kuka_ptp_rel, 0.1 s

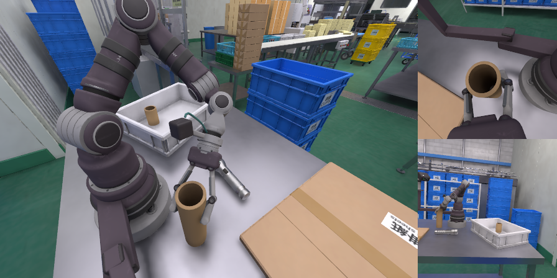R joints -32 41 -54 125 15 56 -70, 90 -145 940, -61 -44 -66, -59 81 0, 45. Camera 47 -268 1197, 42 65 -64, 84 -54 0

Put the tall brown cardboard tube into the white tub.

PTP_REL {A1 -4.61, A2 -0.86, A3 -2.22, A4 -1.85, A5 2.71, A6 2.93, A7 -4.17}
GRIP(36.2)
